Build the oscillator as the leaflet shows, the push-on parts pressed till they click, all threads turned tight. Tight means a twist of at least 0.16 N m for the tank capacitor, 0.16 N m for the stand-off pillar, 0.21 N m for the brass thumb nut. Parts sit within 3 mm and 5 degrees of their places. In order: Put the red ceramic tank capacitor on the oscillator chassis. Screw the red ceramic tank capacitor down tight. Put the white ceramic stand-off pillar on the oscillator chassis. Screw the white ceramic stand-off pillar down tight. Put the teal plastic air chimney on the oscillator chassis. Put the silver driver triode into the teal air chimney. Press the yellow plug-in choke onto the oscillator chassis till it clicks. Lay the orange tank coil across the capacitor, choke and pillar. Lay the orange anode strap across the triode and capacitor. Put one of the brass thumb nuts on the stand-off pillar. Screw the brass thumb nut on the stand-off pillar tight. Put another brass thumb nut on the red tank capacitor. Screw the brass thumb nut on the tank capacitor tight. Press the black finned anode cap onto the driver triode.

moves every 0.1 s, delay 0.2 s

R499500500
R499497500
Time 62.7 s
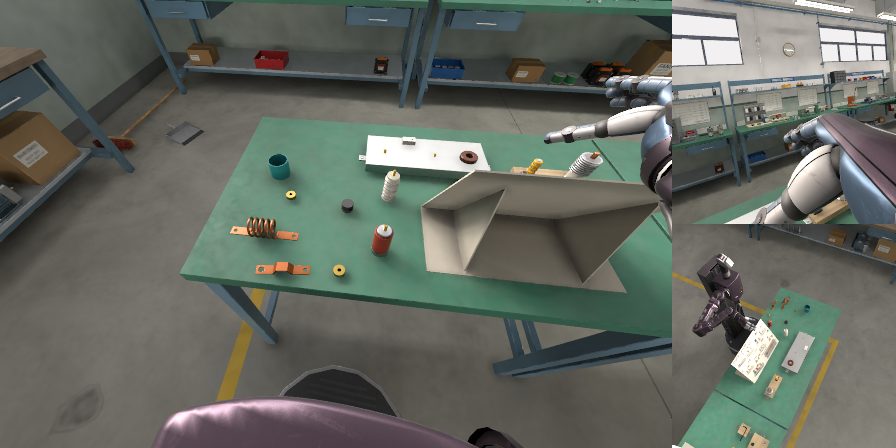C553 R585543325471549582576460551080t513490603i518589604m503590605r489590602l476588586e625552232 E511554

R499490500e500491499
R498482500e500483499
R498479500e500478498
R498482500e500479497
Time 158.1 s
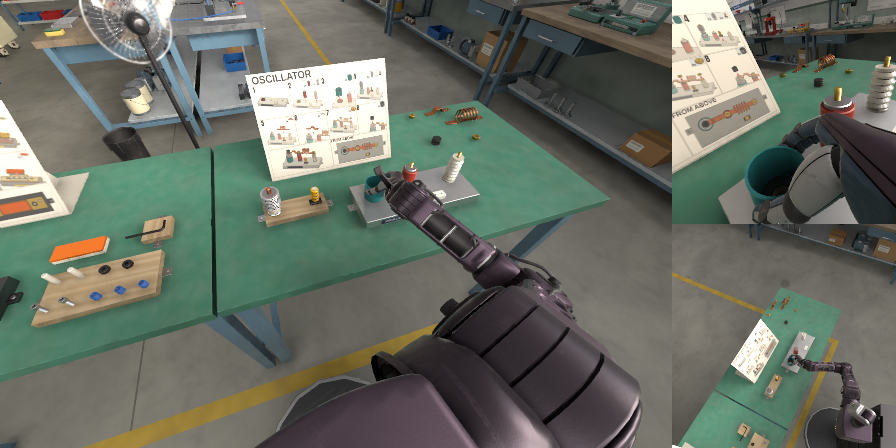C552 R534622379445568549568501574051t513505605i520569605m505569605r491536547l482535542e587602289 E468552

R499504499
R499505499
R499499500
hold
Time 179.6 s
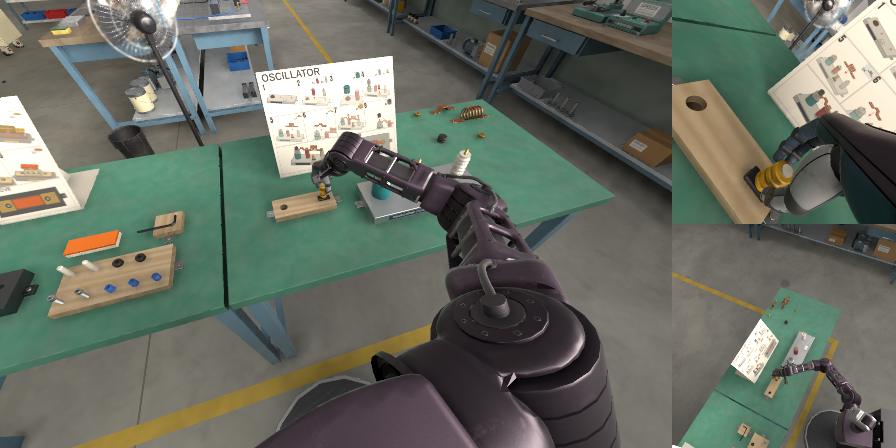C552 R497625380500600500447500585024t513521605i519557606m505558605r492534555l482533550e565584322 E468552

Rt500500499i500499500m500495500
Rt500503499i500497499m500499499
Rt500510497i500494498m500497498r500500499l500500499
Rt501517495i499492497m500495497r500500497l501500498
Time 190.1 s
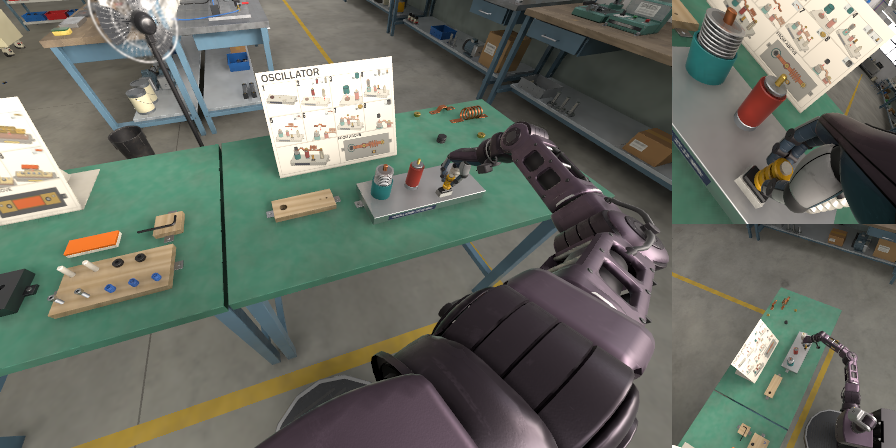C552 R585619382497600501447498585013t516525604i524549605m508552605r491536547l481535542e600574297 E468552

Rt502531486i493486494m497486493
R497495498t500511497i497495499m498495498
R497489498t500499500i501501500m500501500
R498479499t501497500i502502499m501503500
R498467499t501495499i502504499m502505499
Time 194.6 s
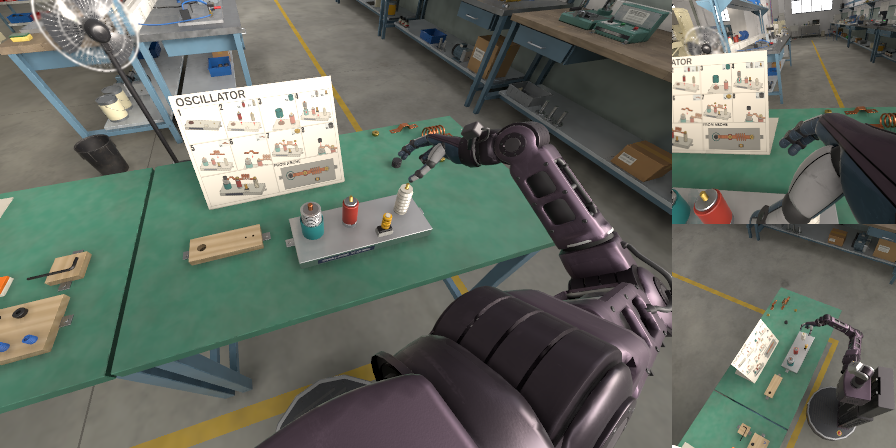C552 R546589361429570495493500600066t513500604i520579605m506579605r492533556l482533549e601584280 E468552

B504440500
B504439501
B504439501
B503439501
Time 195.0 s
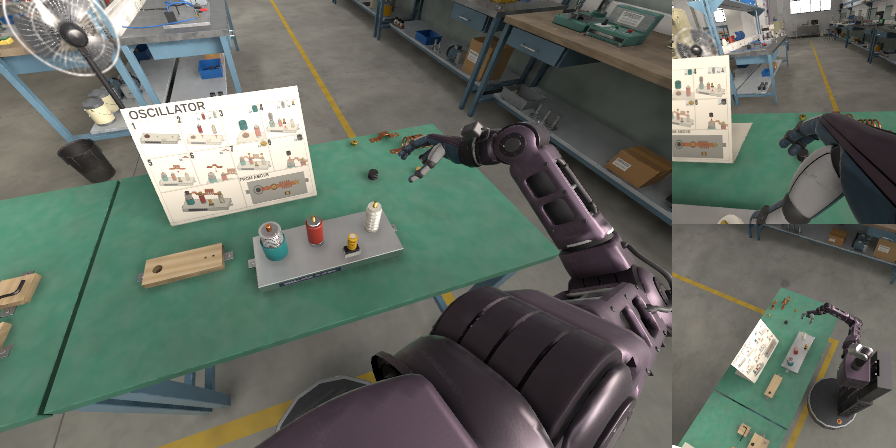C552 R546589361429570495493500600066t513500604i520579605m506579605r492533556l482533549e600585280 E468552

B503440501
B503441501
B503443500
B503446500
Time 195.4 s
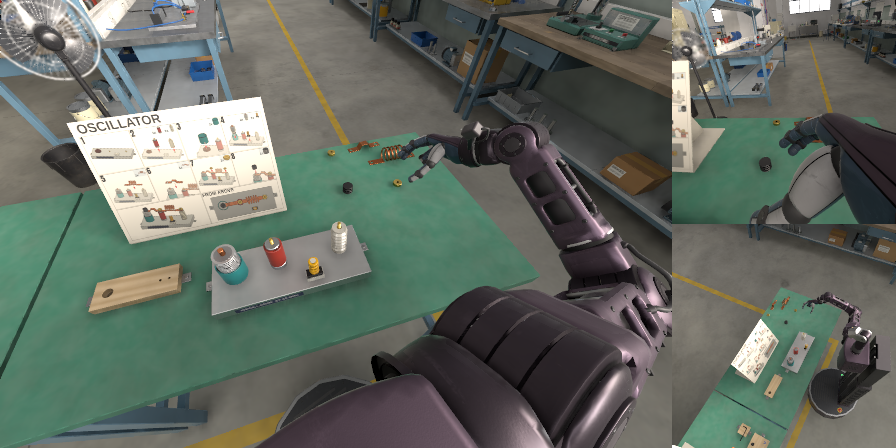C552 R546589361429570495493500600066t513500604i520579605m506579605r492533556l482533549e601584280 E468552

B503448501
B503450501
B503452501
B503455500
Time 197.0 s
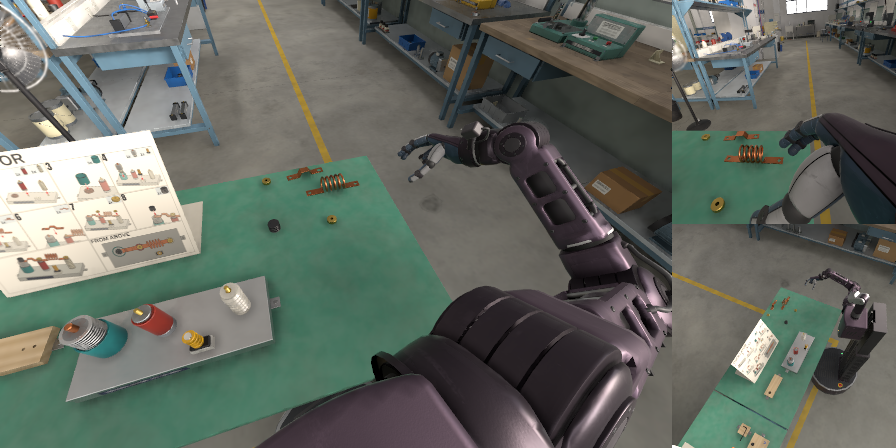C552 R546589360429570495493500600066t513500604i520579605m506579605r492533556l482533549e603584282 E468552

hold
hold
R491504498500499499500
R480508498500498499500
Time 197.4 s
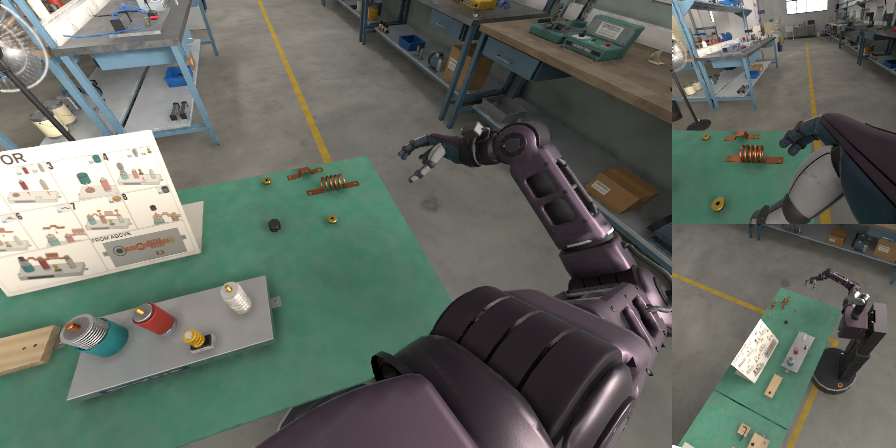C552 R546589361429570495493500600066t513500604i520579605m506579605r492533556l482533549e603584282 E468552

R472514505500497498500
R469520516500496498500
R470524527501495497500
R472526534501495497500
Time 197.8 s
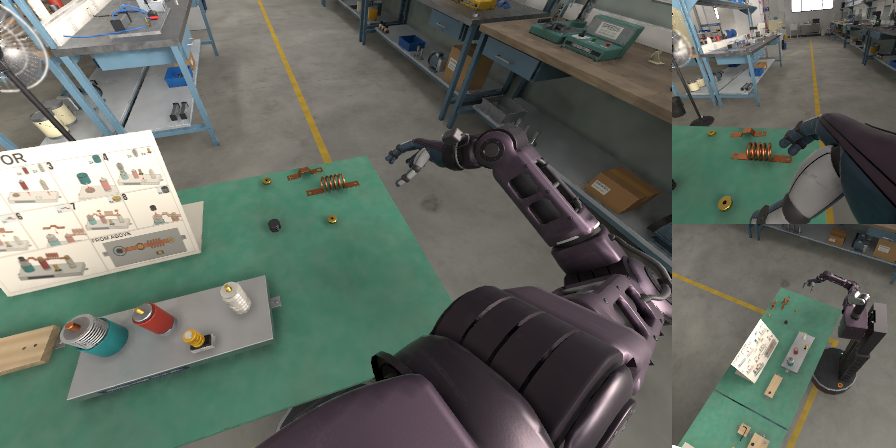C552 R538593362431572492489500599066t513500604i520579605m506579605r492533556l482533549e603584285 E468552

R477525536501496497500
R482523536501497497500
R483523537501497497500
R480524539501496497500
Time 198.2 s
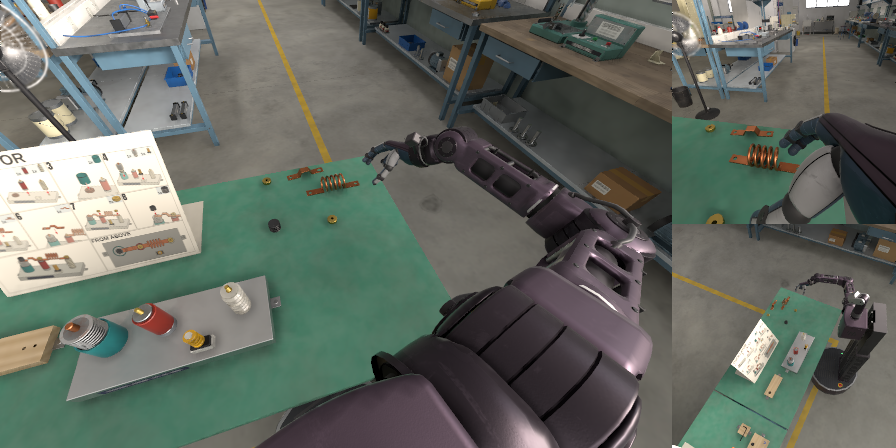C552 R528604375435575488482501598066t513500604i520578605m506579605r492533556l482533549e598575299 E468552

R479525540501495497500
R480523537501495497500
R483519530501496497500
R486515523
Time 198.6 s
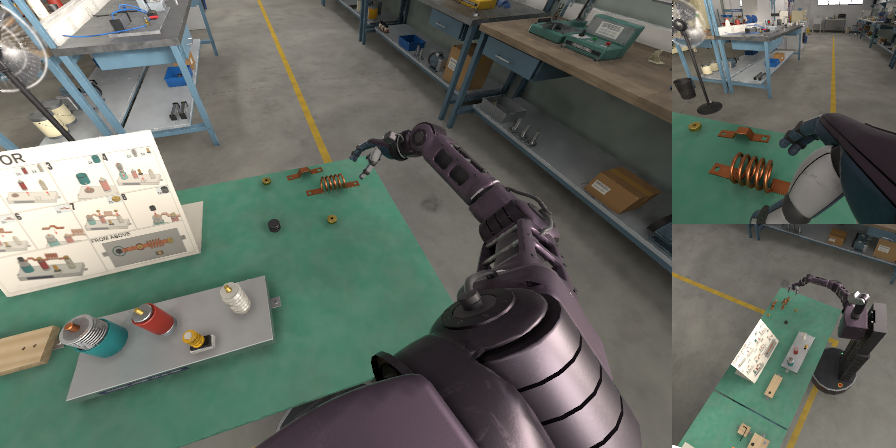C552 R521614391438577484476501597066t513500604i520578605m506579605r492533556l482533549e581585312 E468552

R491509514502499499500
R496504505501499499500
hold
hold
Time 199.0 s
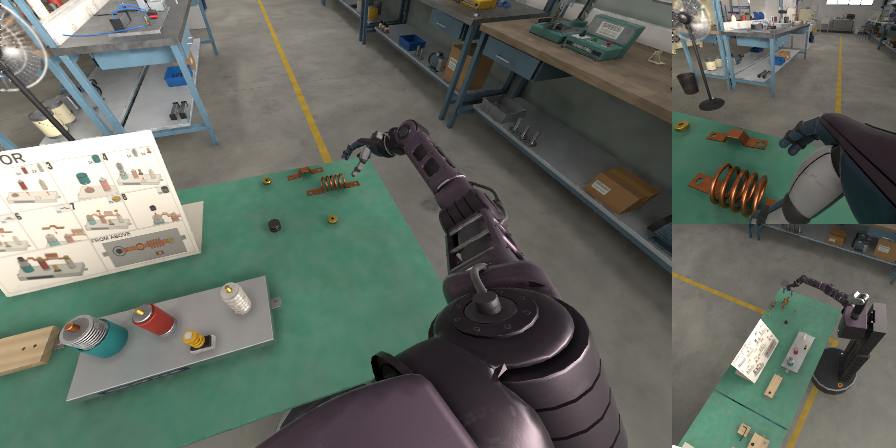C552 R516620399440578483472500596066t513500604i520578605m506579605r492533556l482533549e566587320 E468552

hold
R493504496
R486510494501500500500
R481516492
R480520492
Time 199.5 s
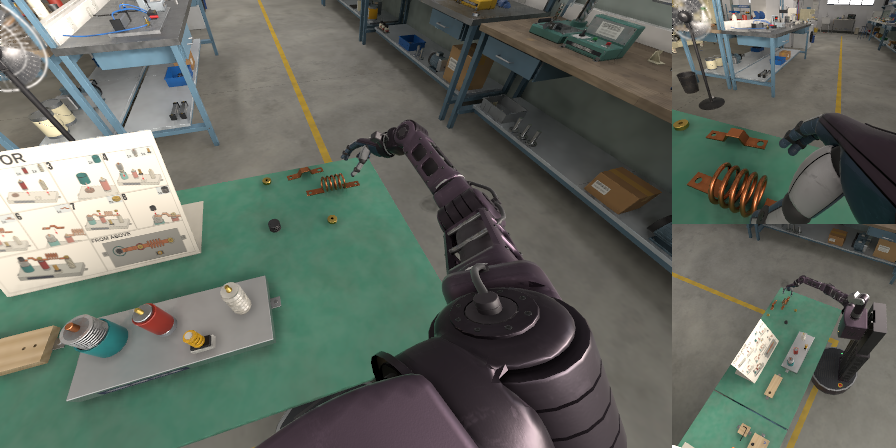C552 R515620399441579482472500596066t513500604i520578605m506579605r492533556l482533549e565587320 E468552

R481521493
R484519494
R488515495
R491510496
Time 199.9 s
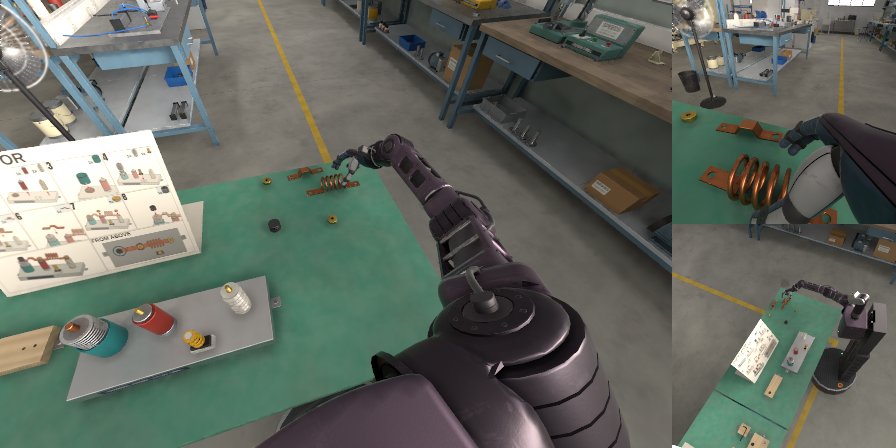C552 R508628397441579483472500596066t513500604i520578605m506579605r492533556l482533549e562591319 E468552

R495505498
hold
hold
hold
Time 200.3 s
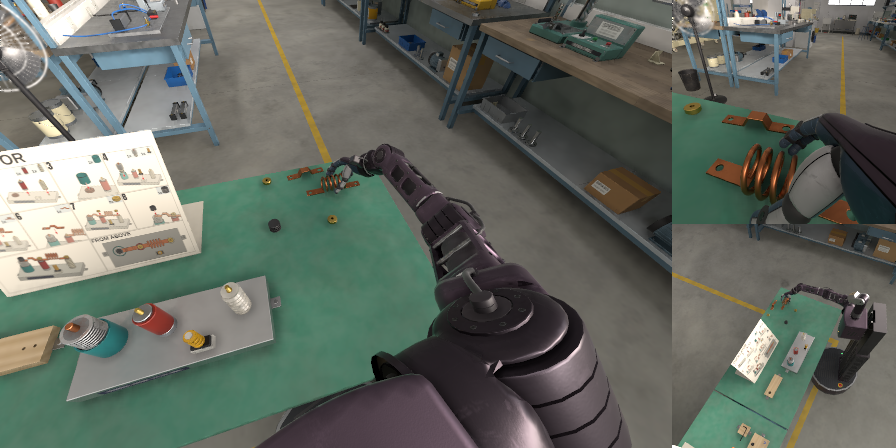C552 R504633395441579483472500596066t513500604i520578605m506579605r492533556l482533549e560594318 E468552

hold
R499499498t500506500i500495500m500495500
hold
R499498498500500499500t500506500i500495500m500495500
Rt500505500i500495500m500495500
Rt500505500i500495500m500495500
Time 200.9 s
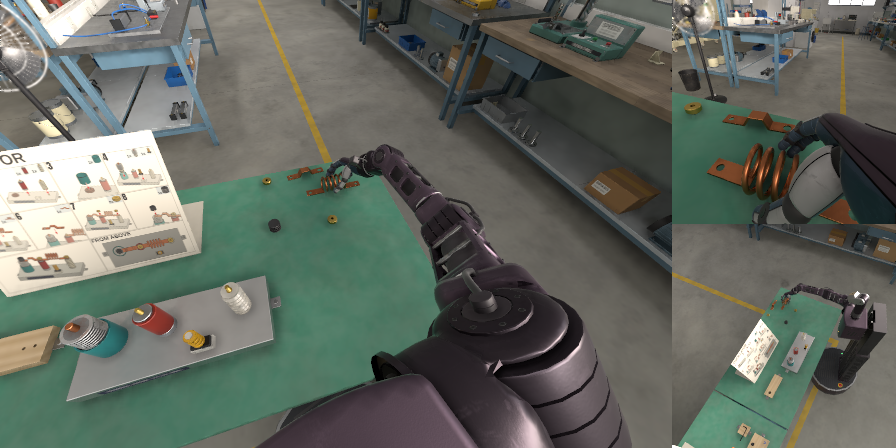C552 R504633395441579483472500596057t513504604i520574605m506575605r492533556l482533549e560594318 E468552

R500500499t500505500i500495500m500495500
Rt500505500i500495500m500495500
Rt500505500i500495500m500495500
Rt500499500i500495500m500495500
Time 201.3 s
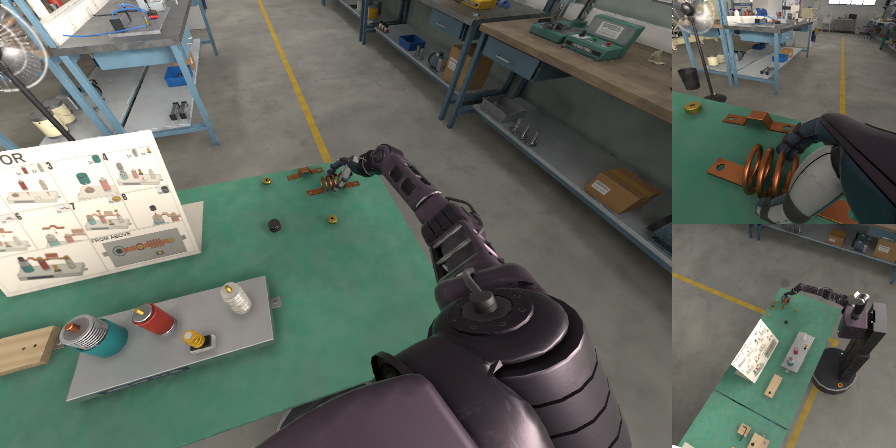C552 R504633395441579483472500596046t513510604i520568605m505569605r492533556l482533549e560594318 E468552

Ri499500500m500495500
Rt500501500i499500500m500499500
Rt500512499i499496500m500498499r500501499
Rt501520497i499491499m500493498r500500497l500500498
R500498499t501523495i499488498m500489497
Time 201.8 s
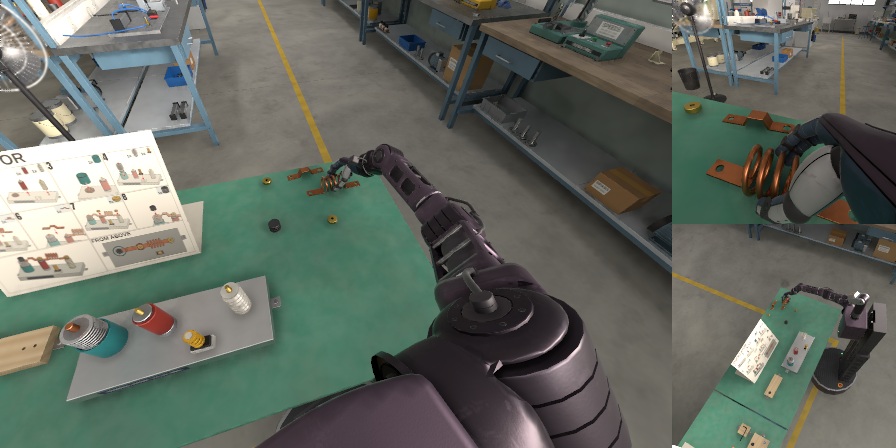C552 R504633395441579483472500596042t513510604i520566605m505564605r492533556l482533549e560594318 E468552

R500491499m500490497
R498482498t502523495i499487498m500488497r500500498l501500498
R494472492t501516497i499491498m500491498r500500498
R488465485t501517497m500490498r500500498l501500498
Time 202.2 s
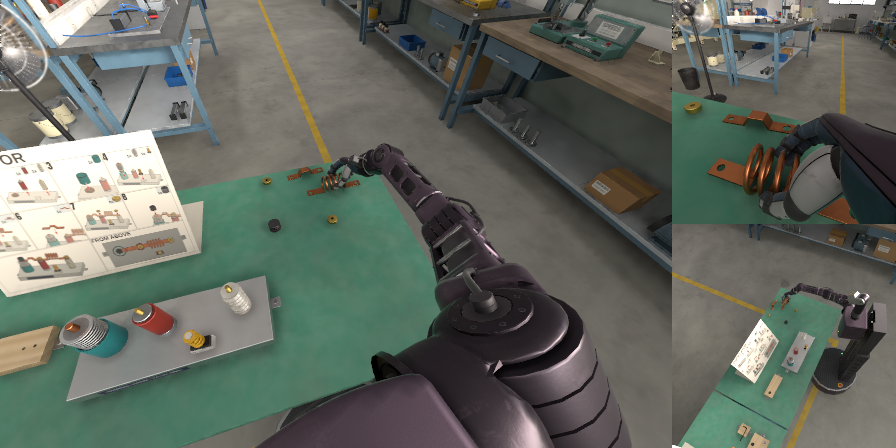C552 R504632395441579483472500596036t513515604i520563605m505563605r492533553l482533548e560593318 E468552

R481462478t502519496i499490498m500489497r500500498l500500498
R475462472t502522495i498489498r500500498
R471464468t502523494i498488498m500488496r500500498l500500498
R470468466t502524494m500487496r500501498l500501498
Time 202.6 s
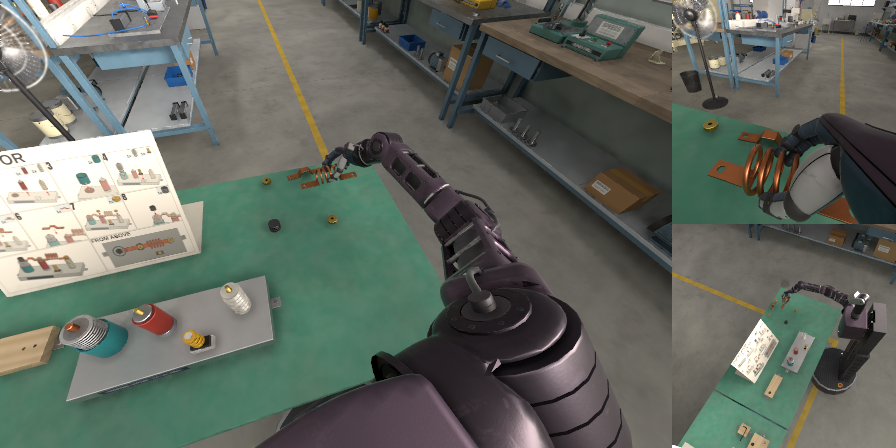C552 R499620390442579483472500596035t513515604i520563605m505563605r492533551l482533545e566591317 E468552

R469471465i498487497
R467473464
R466475463
R465477462t504524494r500501499l500501500
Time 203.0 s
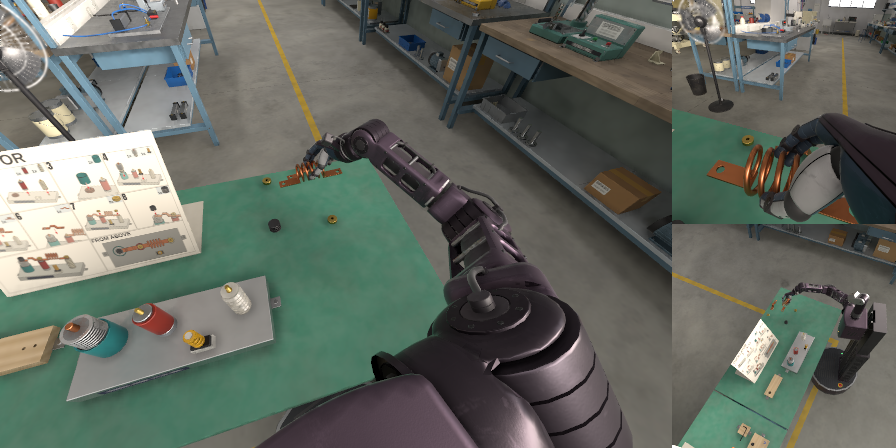C552 R488606377442579483472500596035t512515604i520563606m505563606r492534548l482534543e568590317 E468552

R465481461
R465483461500499500500e482500507
R464486460e483491511
R463490459e483485514
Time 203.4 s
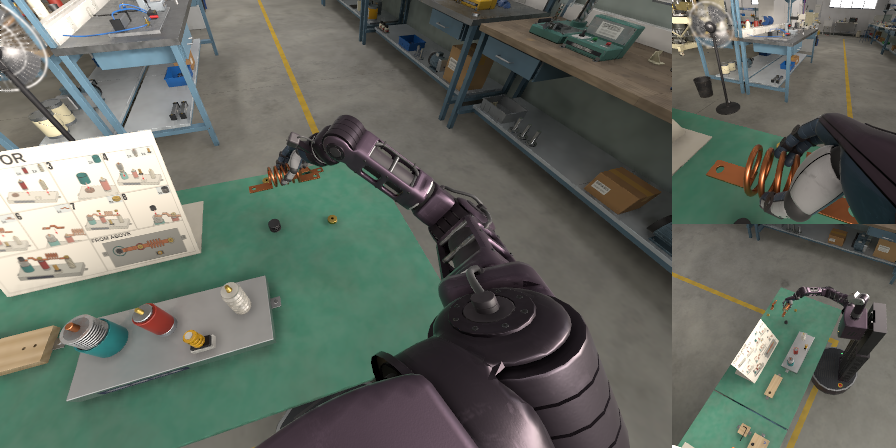C552 R474597362441579483472500596035t512515604i520563605m505563606r492535548l482535543e561591319 E468552

R465497461e482485513
R468503465e482487511
R475509472e485492507
R483512479e489500502
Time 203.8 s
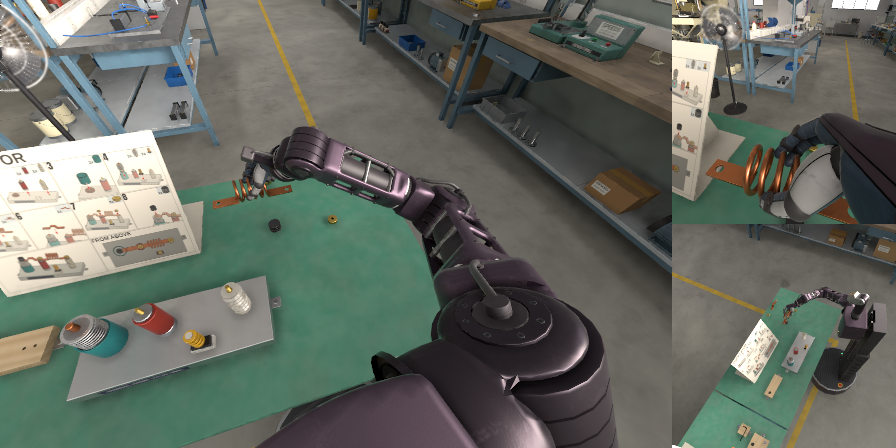C552 R459594346442579483472500596035t512515604i520563605m505563606r492535547l482535543e554587324 E468552

R491508488500499501500
R497503495
hold
Rt505524494m499486495r500501499
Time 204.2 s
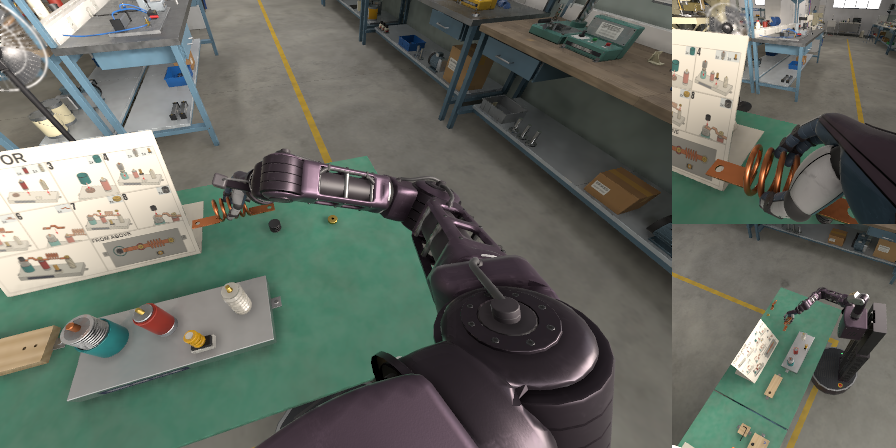C552 R451598337441579483471500596035t512515604i520563605m505563606r492535547l482535543e548586326 E468552

hold
B498503500
B491510499
B481520499
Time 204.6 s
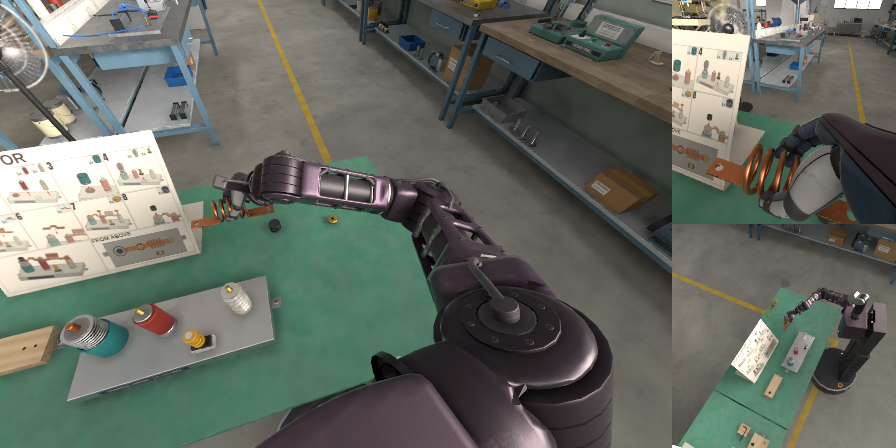C552 R451598337441579482471500596035t513515604i520563605m504562606r492536547l482535543e548586325 E468552

B471530499
B464537498
B461542497
B461543498
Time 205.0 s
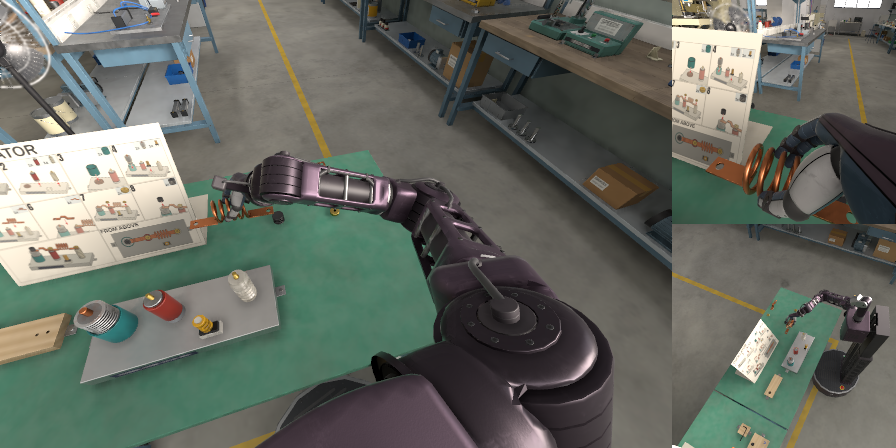C552 R451598336441579482471500596035t514515604i520563605m504562606r492536547l482535543e548586324 E468552

Rt502524494m501487495 B463539498
B467534498
B475527498
B484517499
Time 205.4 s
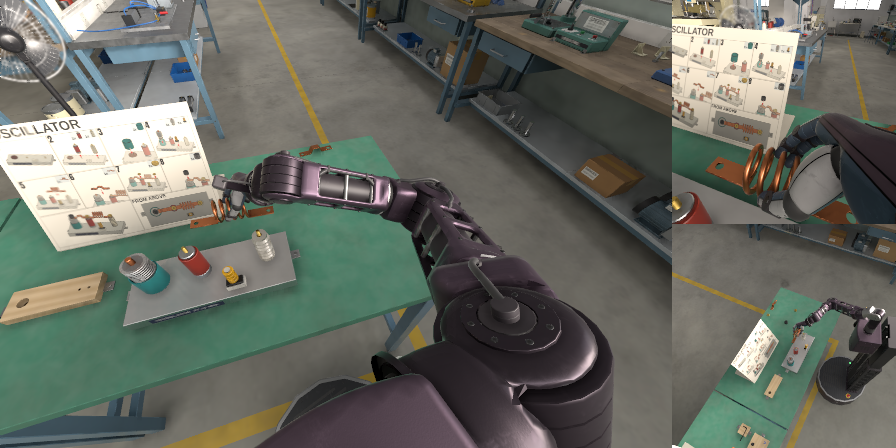C552 R451598337441579482471500596035t514515604i520563605m504562606r492536547l482535543e549586326 E468552

hold
hold
hold
hold
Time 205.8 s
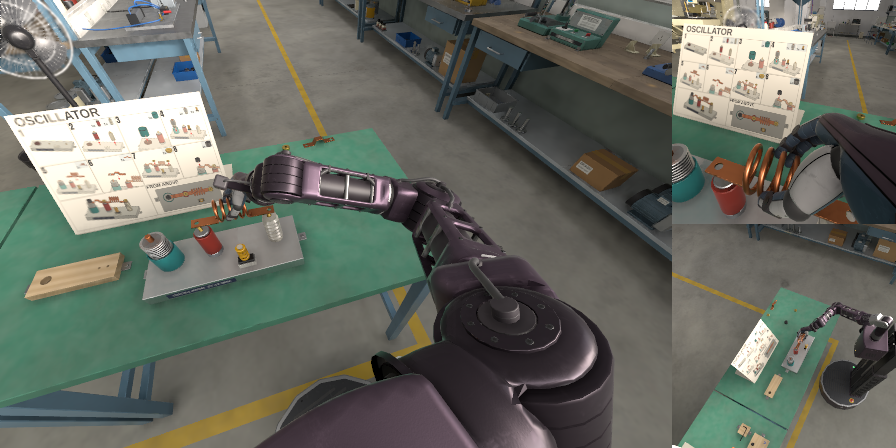C551 R452598337441579483471499596035t513515604i520563605m505562606r492536547l482535543e549586327 E468552

hold
hold
hold
hold
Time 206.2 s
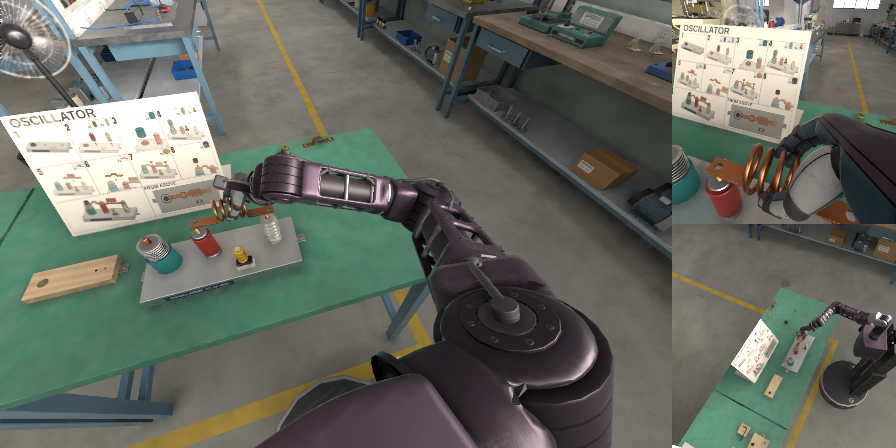C552 R451598337441579482471500596035t513515604i520563605m505562606r492536547l482535543e548586325 E468552

R495501499500500497500
R491502499501501495500e488493505
hold
R497500499t501524494
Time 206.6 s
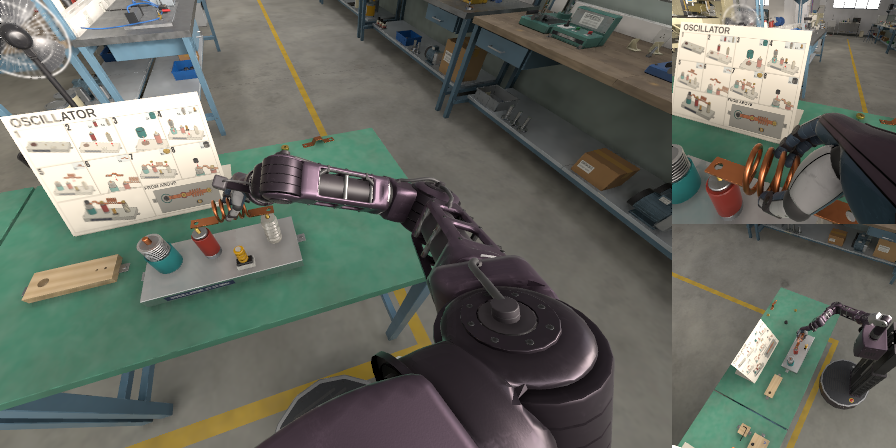C552 R451598337442580482471500596035t513515604i520563605m505562606r492536547l482535543e547586325 E468552

hold
hold
hold
hold
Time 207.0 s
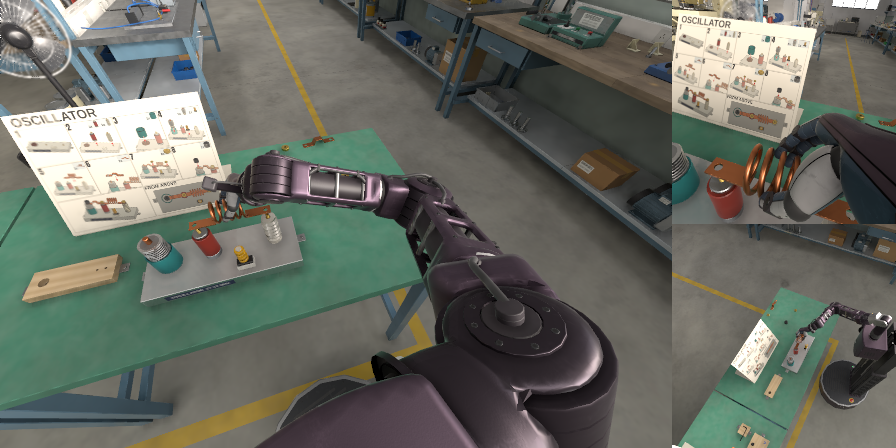C552 R449599337444581483472500596034t512515604i520562605m505562606r492536547l482535543e545584327 E468552

R500499498
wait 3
R500500499500500499500
R499503499499501498500e499496502
R499504499499502498500e499494503
R499504499e501495503
